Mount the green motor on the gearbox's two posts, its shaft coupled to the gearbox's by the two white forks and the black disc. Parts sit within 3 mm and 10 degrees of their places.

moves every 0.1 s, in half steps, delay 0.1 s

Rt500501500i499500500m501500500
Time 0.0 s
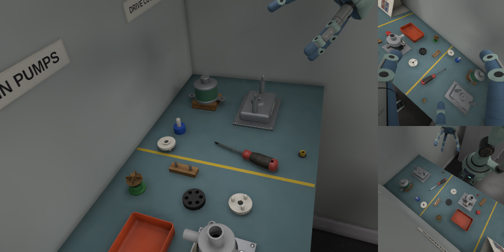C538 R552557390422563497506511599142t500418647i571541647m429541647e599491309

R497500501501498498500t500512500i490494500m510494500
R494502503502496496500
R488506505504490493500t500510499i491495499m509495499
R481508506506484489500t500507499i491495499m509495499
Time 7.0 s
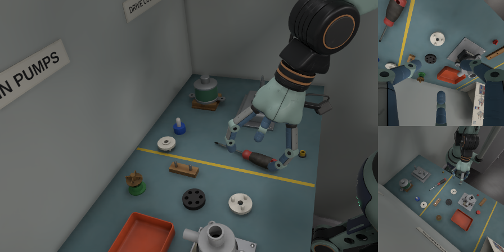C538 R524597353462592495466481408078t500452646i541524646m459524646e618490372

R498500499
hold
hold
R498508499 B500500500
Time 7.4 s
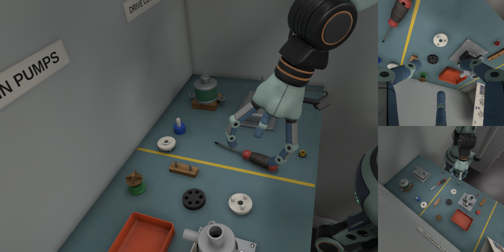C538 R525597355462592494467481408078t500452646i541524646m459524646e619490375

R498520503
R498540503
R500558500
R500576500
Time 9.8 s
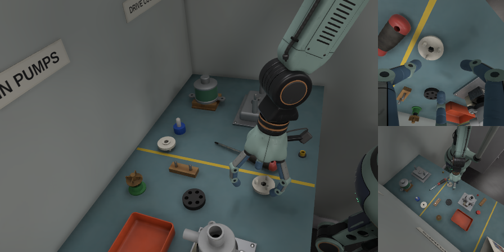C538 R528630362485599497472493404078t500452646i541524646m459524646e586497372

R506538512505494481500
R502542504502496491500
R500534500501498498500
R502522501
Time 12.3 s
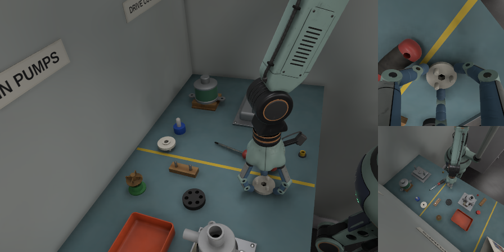C538 R533643368500600500477500403051t500468646i530517646m470517646e574503373

hold
hold
R500490500i472485486m528485486
R500476500
R500454500
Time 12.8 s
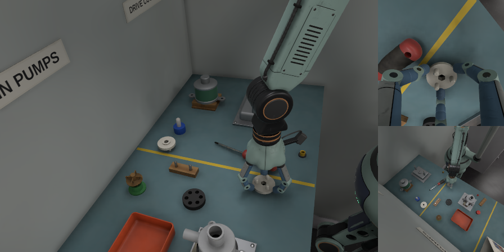C538 R533641368500600500477500403049t500469645i529516646m471516646e575503373

R500434503500502500500
R498414509499510504500
R496404515498520509500
R496406525499526514500
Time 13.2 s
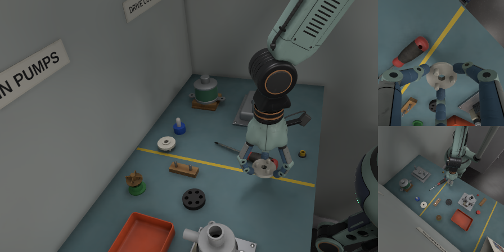C538 R533625370497600500472499404049t500469645i529516646m471516646e588497373

R494418534501530518500
R494432538500532520500
R495448542498532519500
R495460546499532517500
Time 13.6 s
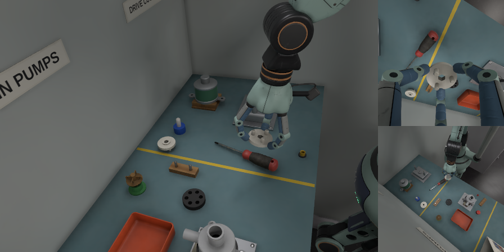C538 R531608377483599501452493413049t500469645i529516646m471516646e607491374

R495468549499532517500i471486486
R497474553499534517500
R500480556499534517500
R500486558497534513500
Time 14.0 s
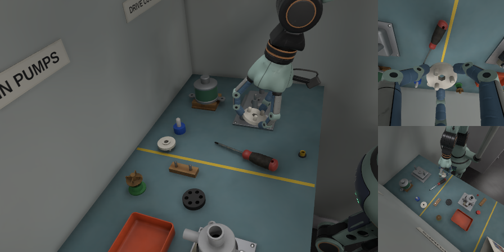C538 R530601389471596505433484428049t500469645i529516646m471516646e617490373

R500490558497536510500
R502494562497538508500
R505498562496538505500
R508500562495536504500
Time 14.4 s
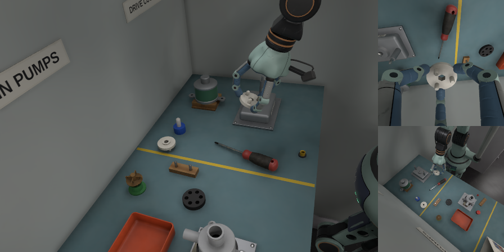C538 R531599402467594511417476449049t500469645i529517646m471516646e619490371

R510500563494536501500
R511498561492536497500m529486486
R512500560490536493500
R512500560489534489500
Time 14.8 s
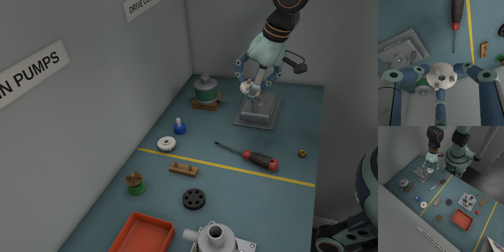C538 R533599416471595514407475475049t500469645i529517646m471516646e615490372

R515500559488534486500
R516500558488534486500
R517500556488532486500
R522502557487532485500
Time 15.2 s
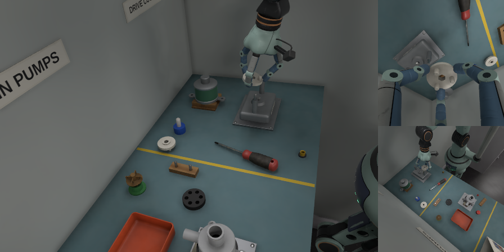C538 R537599429483598510401483502049t500469645i529517646m471516646e607492377

R523506558487532485500
R526514561488532486500
R528524559490530487500
R525540547492526491500
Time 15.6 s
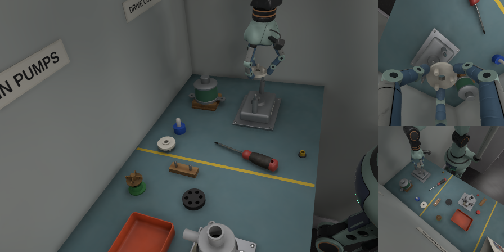C538 R542601441496600502404495527049t500469645i529517646m471516646e599494385

R518552532496520495500
R511546516500512497500
R505530504
R501514498
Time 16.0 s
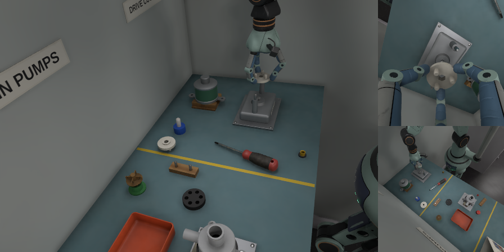C538 R546611447500600499408500539049t500469645i529517646m471516646e593498394

Rt500520492m530486486
hold
hold
R499506502
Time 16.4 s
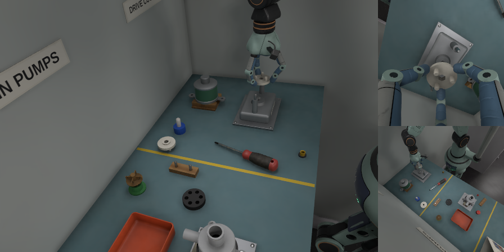C538 R546612447499600500408500539049t500469645i529516646m471517646e592499395

R499514502
R498526503
R495536506502498501500
R494546508
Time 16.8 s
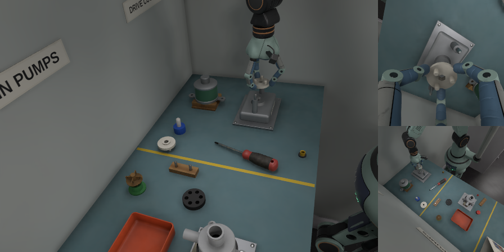C538 R546616448499600500408500538049t500469645i529516646m471517646e591500396

R497548508
R499542504
R500528500
R500518497
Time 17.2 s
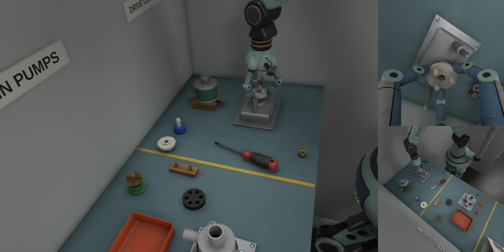C538 R545626449499600500407499538049t500469645i529516646m471517646e586504402

R500512500
R500512500
R500512500
R500510500
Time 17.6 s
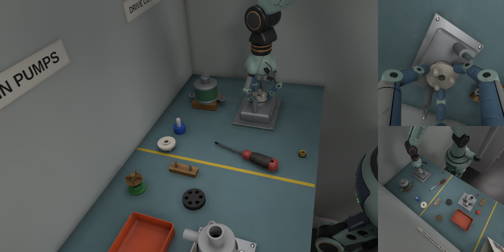C538 R545629449499600500407499538049t500469645i529516646m471517646e585504403

R500508500i470487486
hold
hold
Rt500515495i477489491m523489491
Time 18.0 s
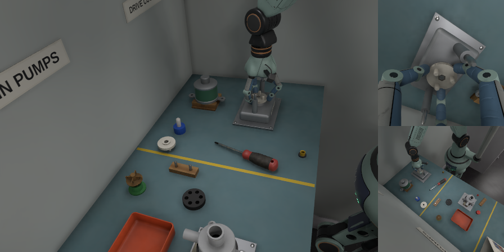C538 R545630449499600500407499538049t500469645i529516646m471517646e584505403

Rt500505499i492496498m508496498
Rt500499500i501500500m499500500
Rt500497500i502501500m498501500
Rt500495500i504502500m496502500
Rt500493500i504503500m496503500
hold
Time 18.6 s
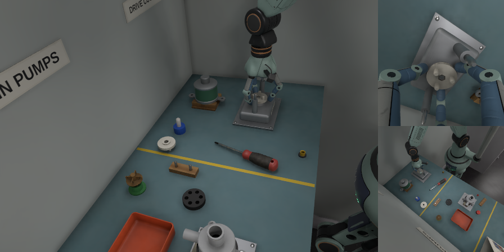C538 R545630449499600500407499538060t500463646i533519646m467519646e584505403

Rt500497500
R500498500t500493501i506503501m495503501
R500490500t500492501i507504501m493504501
R500480500m494503500
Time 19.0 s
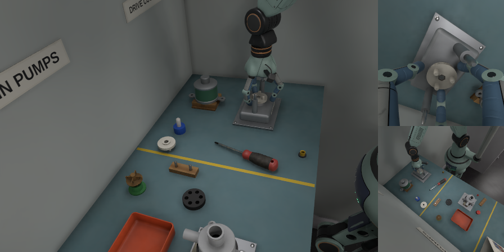C538 R545630449499600500407499538070t500457646i537521647m463522647e584505403

R500460500i503502500
R500440500500498500500
R500422497
R495412491500498500500
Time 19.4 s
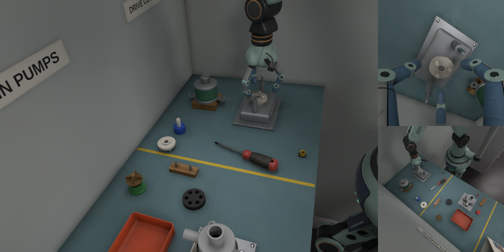C538 R545617449499600500407499537080t500452647i542524647m458524647e590500397

R482414468502490504500
R470428444507482508500
R464452429513478513500
R460472424515478519500
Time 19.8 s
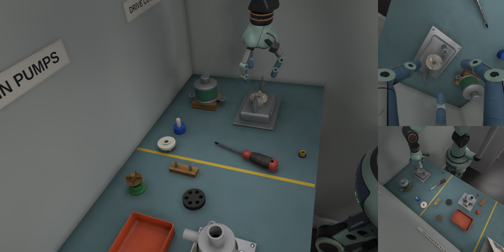C538 R539601438493600506404491526080t500452647i542524647m458524646e599494385

R461484422516478522500
R463492426514476521500
R460496424513474523500
R460498421510474523500
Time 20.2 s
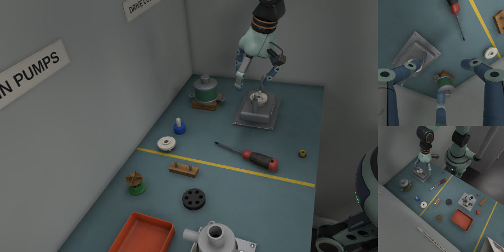C538 R530599422475596514404474507080t500452647i542524647m458524646e608491376

R455500415507472518500
R453502413504472511500
R451502409502470507500
R450500408500470503500
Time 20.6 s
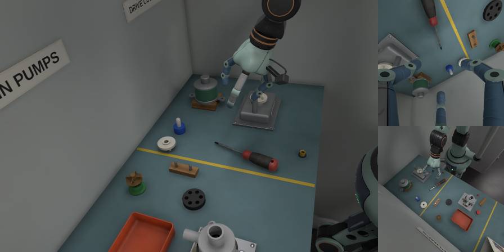C538 R521599405464592513407465488080t500452647i542524647m458524646e611491374

R448500410499472502500
R448504410498472503500
R448512410498472503500
R452520412498474503500
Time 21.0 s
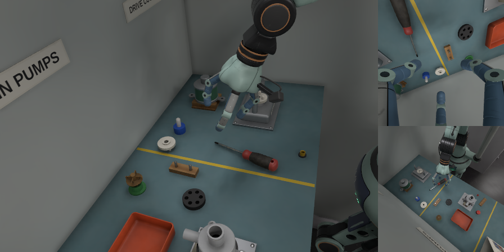C538 R510599385460592505412464468080t500452647i542524647m458524646e607492375

R453534416498476503500
R457550424498480503500
R465568438500484503500
R474580452502488501500
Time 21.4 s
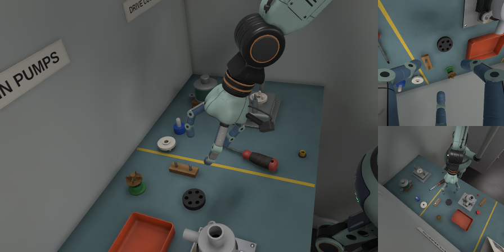C538 R500608367458591498419462455080t500452647i542524647m458524646e595494374

R485580471502492501500
R493568487
R498548496
R500530497
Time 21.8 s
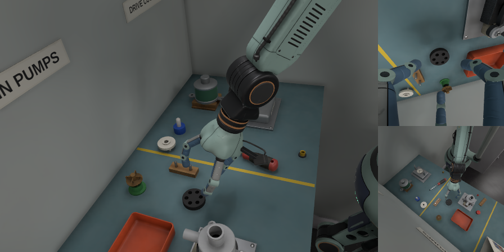C538 R497624361458591497422462450080t500452647i542524647m458524646e580500371

R500512500
hold
hold
R500500500
hold
